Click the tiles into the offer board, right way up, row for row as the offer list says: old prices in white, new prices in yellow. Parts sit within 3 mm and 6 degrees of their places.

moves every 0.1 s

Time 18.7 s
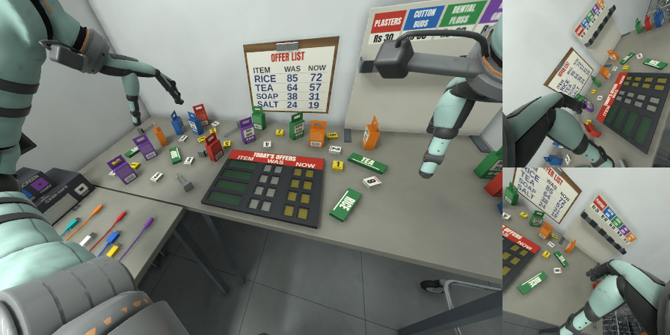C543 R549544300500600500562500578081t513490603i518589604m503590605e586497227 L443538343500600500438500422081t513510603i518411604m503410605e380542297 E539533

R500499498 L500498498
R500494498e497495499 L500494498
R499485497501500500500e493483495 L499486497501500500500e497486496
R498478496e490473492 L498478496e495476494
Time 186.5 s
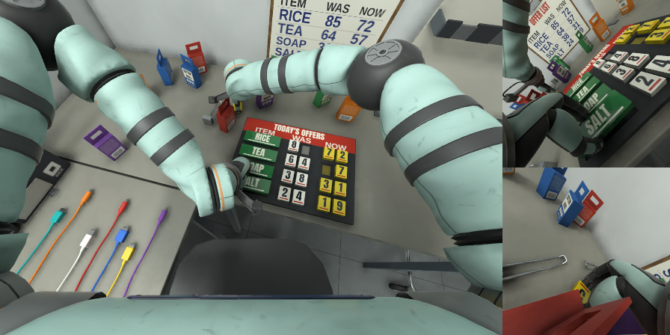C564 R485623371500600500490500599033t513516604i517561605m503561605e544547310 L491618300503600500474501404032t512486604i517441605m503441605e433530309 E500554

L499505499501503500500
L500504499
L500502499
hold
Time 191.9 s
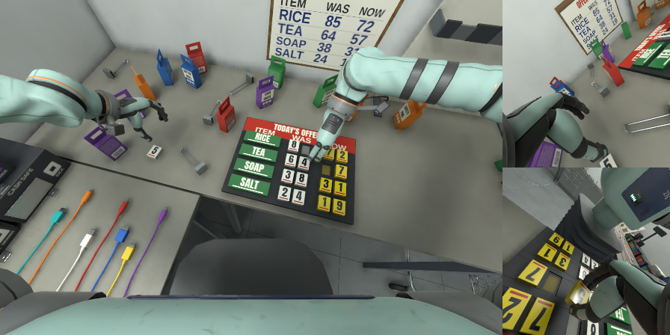C564 R544611316500600501449501414033t513516604i517561605m503561605e606547292 L431603329513599497465501406056t513495604i518426605m503427605e373520264 E500554

R522506481499474499500 L474524488499501501500e491515489
R514510487499483499500 L489512494
R508511493499492500500 L498503498
R503509497499498500500
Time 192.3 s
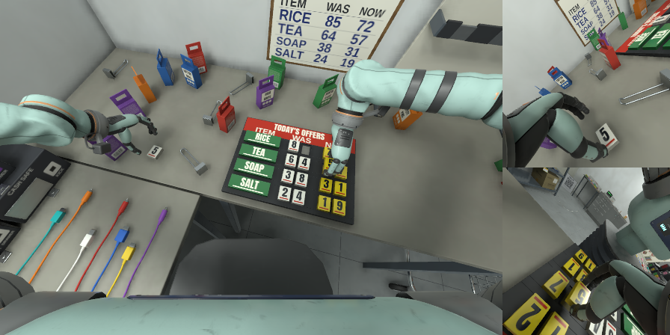C564 R550615311500600500474500403033t512516604i517561605m503561605e607548291 L423610326512599496464500407056t513495604i518426605m503427605e370524260 E500554

hold
hold
hold
hold
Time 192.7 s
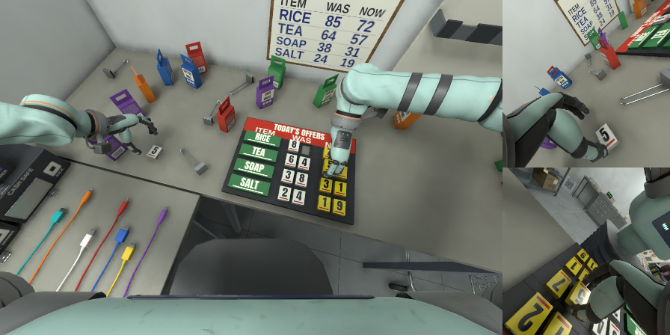C564 R550616310500600500475500403033t512516604i517561605m503561605e607549291 L423610326512599496465500407056t513495604i518426605m503427605e370524260 E500554

R500501499t502522495m501491497 L500508499t500497500i500503500m500502500
R500503499500500499500 L500518499t500494500i500506500m500505500
R500505499 L500522499t500494500
R500505499 L500521499500500499500t500495500i500506500m500505500
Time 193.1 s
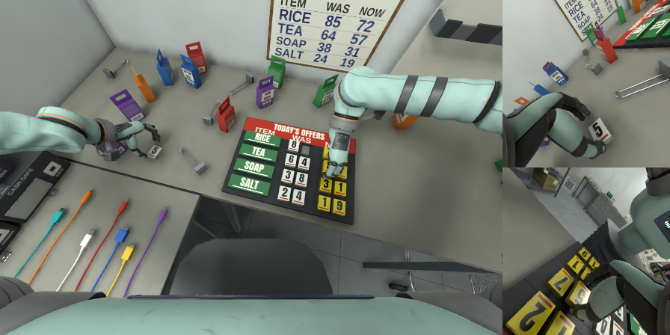C564 R550618310501600500475500403033t512516604i517561605m504561605e606550291 L423618326512599495464500407046t513490604i518431605m503431605e370528263 E500554

R500504499 L500516499t500495500i500505500m500505500
R500503499 L500509499500500500500t500496500i500505500
L501504498t500496500i500505500m500504500
R500501499 Lt500496500i500504500m500504500
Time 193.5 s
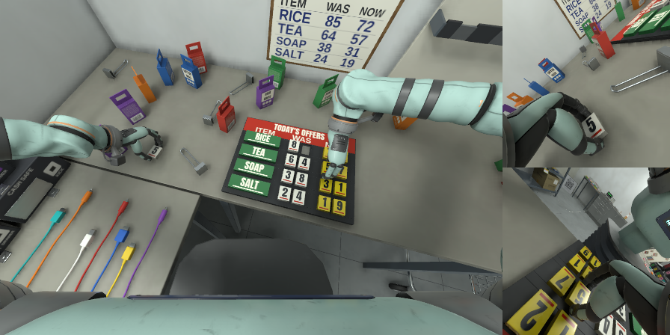C564 R550619310501600500475500403033t512516604i517561605m504561605e606551292 L423623326512599495464500407037t513486604i518437605m503436605e370532265 E500554

Lt500496500i500502500m500504500
Lt500501500i500499500m500504500
Lt500496500i500503500m500501500
Lt501487498i499508499m500502500
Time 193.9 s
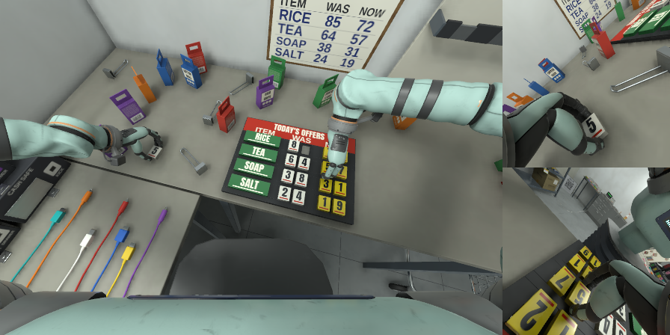C564 R550620311500600499475500403033t512515604i517560605m504561605e606551292 L423623326512599495464500407036t513486605i518437605m503438605e370532265 E500554

Rt502517496i500490498m500494498 Lt501478495i499513497m501505498
R501500499t501506499i500497499m500498499 Lt501478494i499513497m501506498
R501499499t500499500i500501500m500501500 Lt502478494i500515496m500508498
Ri500501500m500502500
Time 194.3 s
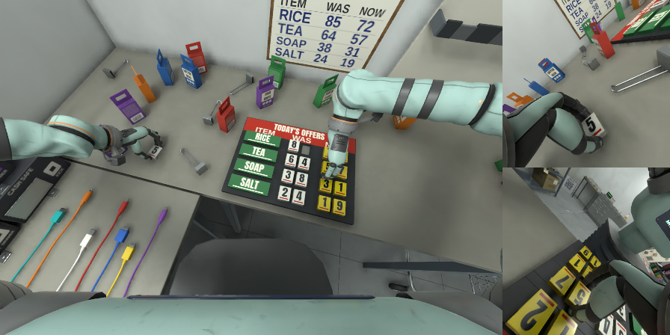C564 R550620310501600499475500403035t513514605i517562605m504561604e606551292 L423623326512599495464500407033t513483604i518439605m503438605e370532265 E500554

R500498499t500499500i500502500m500502500 L500498499
R500497499t500498500i500502500m500503500
R501496499t500496500i500505500m500506501
R501492499t500497500m500506501
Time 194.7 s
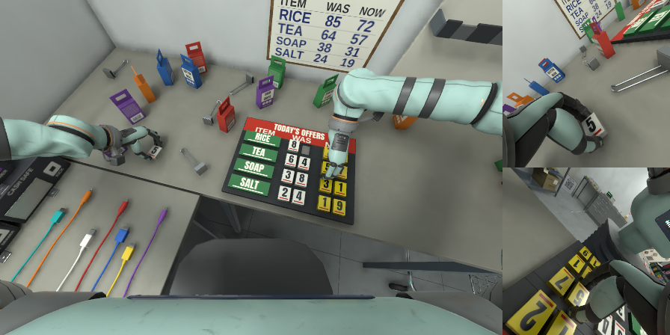C564 R550618310501600500475500403042t513511605i517565605m504566605e606551291 L423623326512599495464500407033t513484604i518439605m503438605e370532265 E500554

R500488497i500503500m500503501
R496491486497499501500t500500499
R494496477494500502500t500501500
R496502483
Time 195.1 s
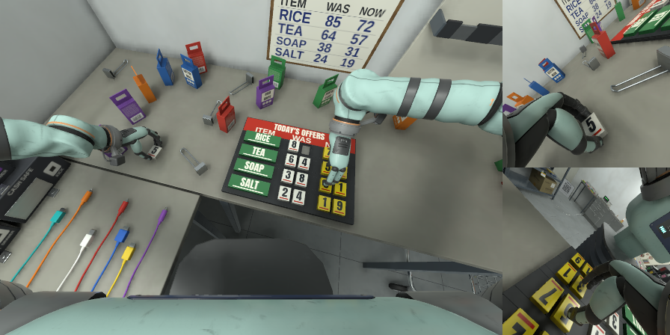C564 R549616305500600496475496403044t513511604i517567605m504567605e607549291 L423623326512599495464500407033t513484604i518439605m503438605e370532265 E500554

R499508493498500501500
R500510498
R501511499
R501511499t499501500
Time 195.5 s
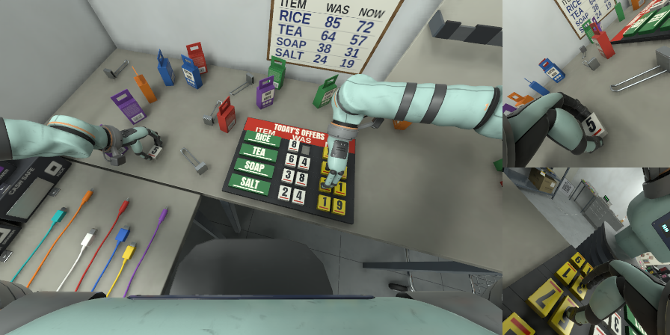C563 R548618305499600496475496403044t514510604i517567605m504567606e608551291 L423623326513599495464500407033t513484604i518439605m503438605e371532266 E500554

hold
Rt498502501
Rt497502501
R502509499t497502501 L502497500
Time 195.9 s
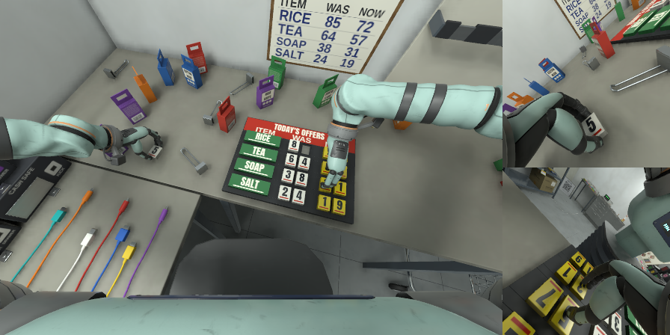C563 R548618305500600497475497403044t514511604i517567605m504567606e608551291 L423623327512599495464500407033t513484604i518439605m503438605e371532266 E500554

R502501499 L502488500
R503492499t496502501 L504477500
R505486499498500501500 L514466500
R509484498t500500501 L526461499
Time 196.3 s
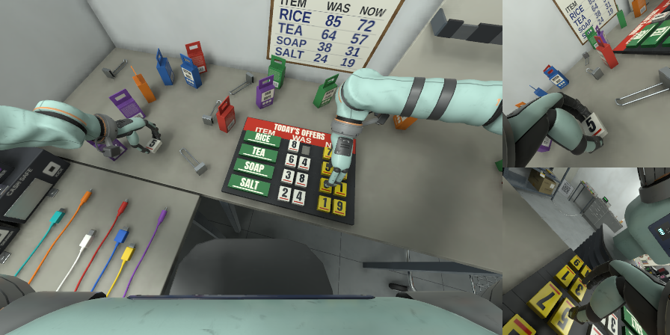C564 R549614304499600495475495403042t511513605i517567605m504567606e608549289 L427612326512599495465500406033t513484604i518439605m503438605e371527263 E500554

R521484497501500500500t502499500 L542473498500499500500e512490519
R532485498502500500500 L556490498500498500500
R537487500503500499500 L564497500500498500500
R535489500503500499500 L566499501500498500500
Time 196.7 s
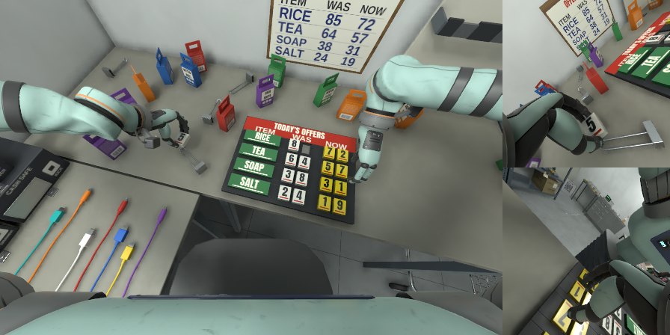C564 R563607304500600499475499403043t513512605i517567605m504567606e615542282 L452607326512599495467499406033t513484604i518439605m503438605e378525276 E500554

R524493499e508489488 L566499501
R512496498 L566499500501498499500
R505498499 L565499499501498499500e556507543
R501499499 L565499499500498499500
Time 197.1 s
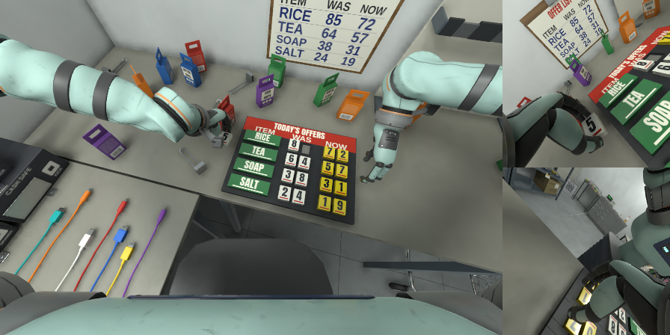C564 R568606303500600499475499403043t513512605i517567605m504567606e618539277 L481607327512599496470500405033t513484604i518439605m503438605e399529297 E500554

R500499499501500500500 L566498500500498500500
L565498500501498500500
L565498499501498499500e564504515
L564499499
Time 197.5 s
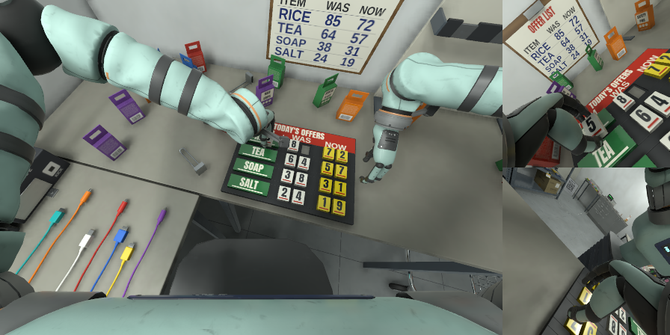C564 R568607304500600500475500403043t513512605i517567605m504567606e618540277 L511607327512599496473500404033t513484604i518439605m503438605e427532308 E500554

L563499500500499499500
L559502500500498499500
L545510500
L530518500501499499500
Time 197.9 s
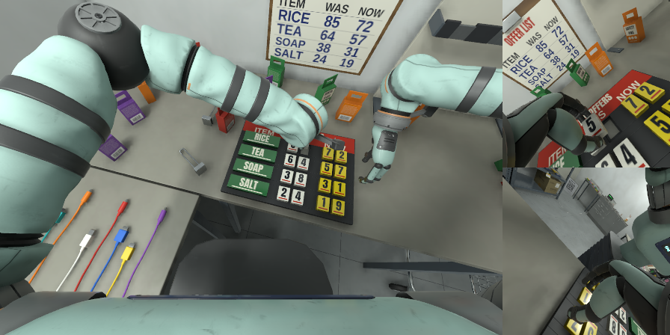C564 R568607304500600500475500403043t513512605i517567605m504567606e617539278 L532610328512599496475499403033t513484604i518439605m503438605e452537309 E500554

L515518501
L503513501
L498506500
hold
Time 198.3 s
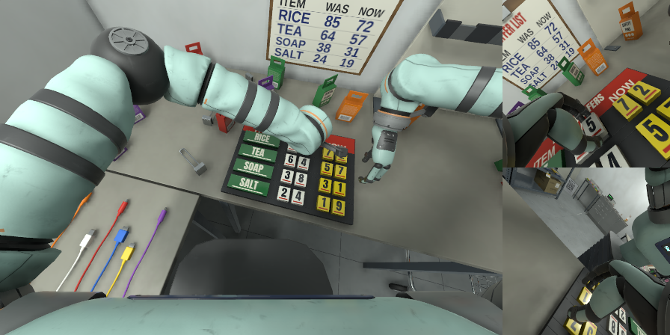C564 R568607304500600500475500403043t513512605i517567605m504567606e617539278 L537616328513599497475500403033t513484604i518439605m503438605e457542308 E500554

hold
L499499499
hold
R498498499 L498499500
hold
L498498499
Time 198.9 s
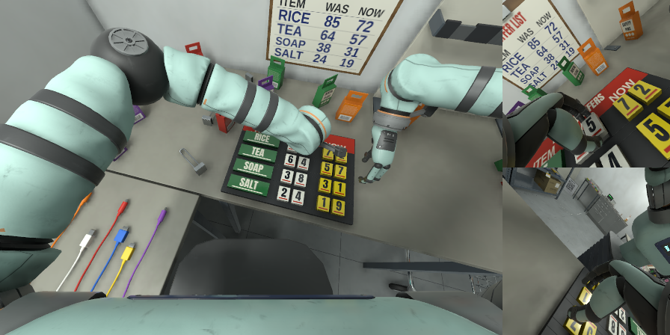C564 R568607304500600500475500403043t513512605i517567605m504567606e617539278 L536617328513599497475500403033t513484604i518439605m503438605e456543308 E500554

hold
R499499499
hold
L499501499
L499504498e502502500
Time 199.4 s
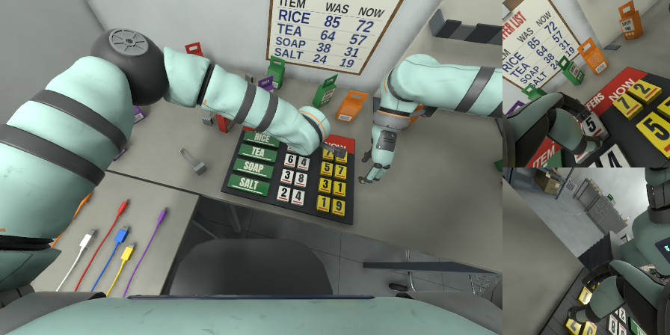C564 R568607304499600500475500403043t513512605i517567605m504567606e617539278 L536617328513599497475500403033t513484604i518439605m503438605e456543308 E500554

L499505498e503503500
L499506499e502505500
L499504499
L499501498t501478494m501509497
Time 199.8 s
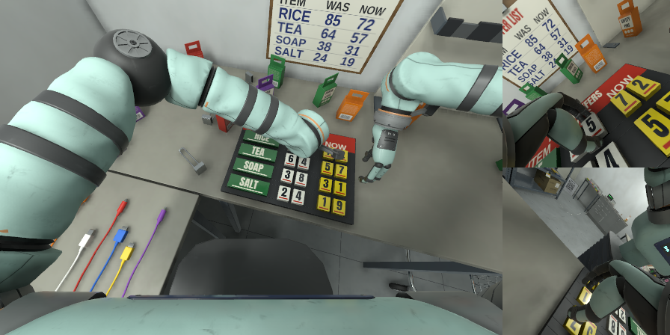C564 R568606304499600500475500403043t513512605i517567605m504567606e617539277 L536619328513599497475500403033t513484604i518439605m503438605e457543307 E500554

R499498499
hold
hold
L499499499t501489498i499507499m500504499
Lt500499500i500500501m500500501
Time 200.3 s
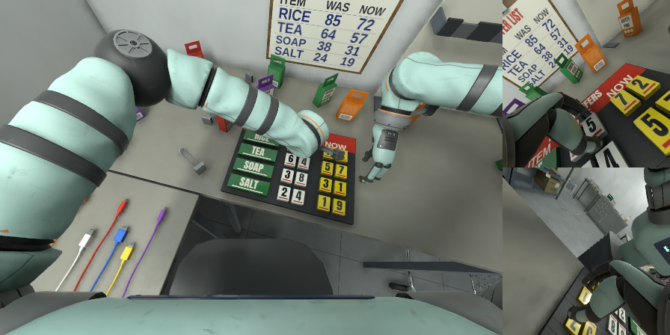C564 R568606304499600500475500403043t513512605i517567605m504567606e617539277 L536619328513599497475500403033t513485604i518439605m504439605e457543308 E500554

L499498499t500501500i500499500m500499500
Lt500501500i500498500m500498500
L499497499t500501500m500498500
L499495499t500502500i500497500m500497500
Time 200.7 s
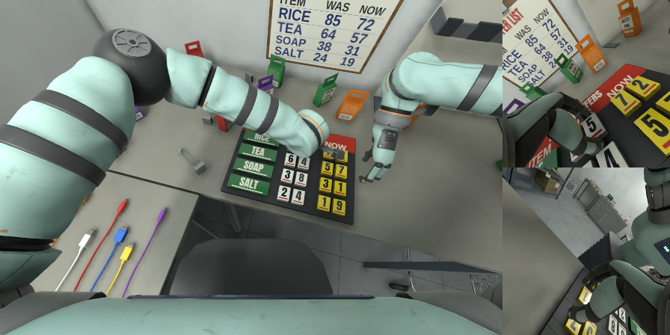C564 R568606304499600500475500403043t513512605i517567605m504567606e617539277 L536618328513599497475500403038t513487605i518436606m504436605e457543307 E500554

L499492499t500504500i500497500m500496500
L500489501501500499500m500498500
L503491511504500499500t500501500m500499500
L506496521506499499500i500499500
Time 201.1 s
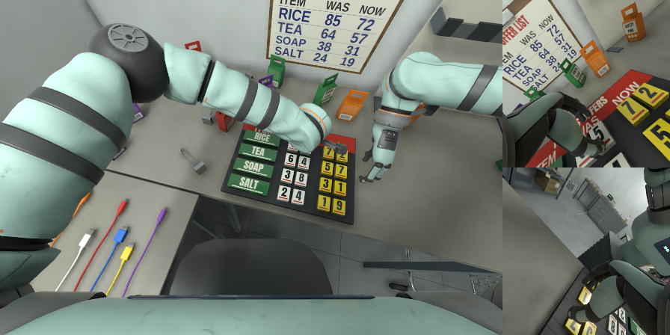C564 R568606304500600500475500403043t513512605i517567605m504567606e617539277 L538615332513599501475504403043t513489605i518434606m504433605e457542308 E500554

L505502516504499499500
L501507505
L499509499
L498513498t500498500
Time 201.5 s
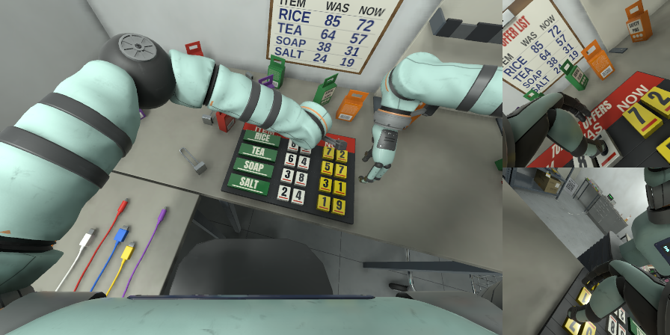C564 R568606304500600501475500403043t513512605i517567605m504567606e618539278 L539617335514599502476506403043t513489604i518433606m504433605e459544308 E500554

hold
hold
L500512501
Lt499500501
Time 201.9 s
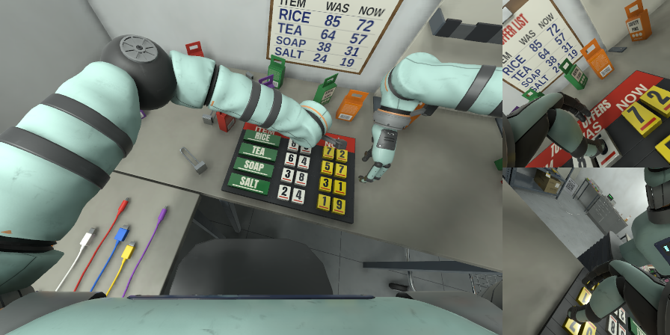C563 R568607304500600500475500403043t513512605i517567605m504567606e618540279 L539617335514599501476504403043t513489604i518433606m504433605e459545308 E500554

Rt500497500i500503500m500502500 L499510500t499503501i500497500m500497500
R499496500500502500500t500492500i500508500m500508500 L499502500t499509501i500491500m500491500
R498492500500507500500t500492500i500508500 L498493500t499511501
R497486499500516500500 L495484499t499512500e495487501
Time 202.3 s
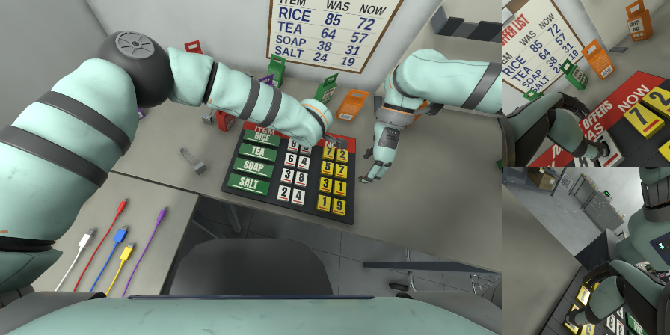C564 R567605303500600500467500406057t513505605i518575606m504574606e618538276 L538615334514599502476505403058t512497605i518425606m504426605e458543307 E500554

R496481496500526500500 L488474499t500505500e489479502
R494480494500534500500 L473461499501500501500t501500500
R493481494500539500500 L458452501500500503500t500498500
R493481496500541500500 L446457503499500504500t500498500
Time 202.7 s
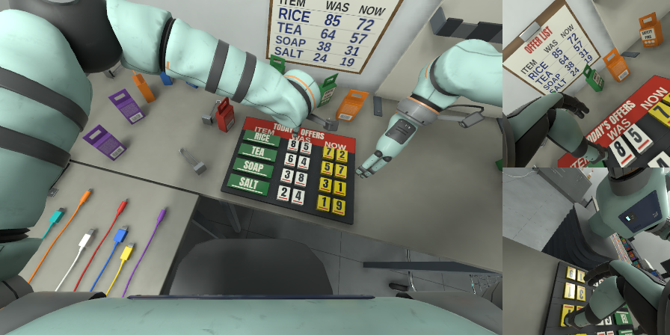C564 R565597302500600501423500436059t513503605i518576605m504575605e623533267 L524598336512599503476506403061t513498605i518425606m504425605e446530309 E500554

R494481497500542500500 L438468504499500504500
R494481497500541500500 L435480505499500504500t500499500e443478491
R494482496500541501500 L435488504498500504500
R495487496500540501500 L435491504498500505500
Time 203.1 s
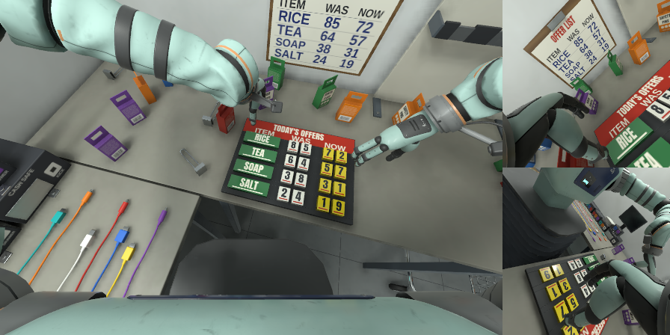C563 R563591302501600500401501488060t513503605i518576605m504575605e627526251 L500592338507600502475504403060t513498605i518425606m504425605e421521305 E500554

R495492496500537501500 L436492504499500505500
R495494498500529501500 L442491504499500504500
R496497498500520501500 L452492503499500504500
R498499499500510500500 L468496502
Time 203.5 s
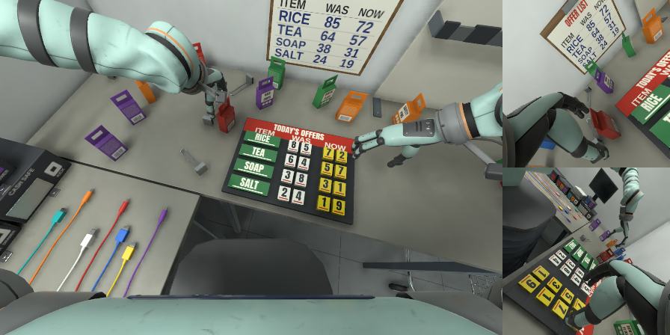C563 R562589301500600500406500534060t513503605i518576605m504575605e628522241 L474588340501600501475501403060t513497605i518425606m504425605e401519296 E500554

R499499499500503500500 L484500501499499502500
L494500500
R500499499500500500500 L498499499
hold
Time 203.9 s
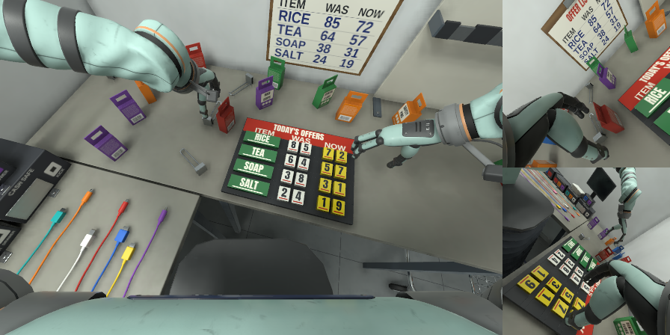C563 R561589301500600500406500535060t513503605i518576605m504575605e627522241 L471589340500600500476500403060t513497605i518425606m504425605e398519294 E500554

hold
hold
hold
hold
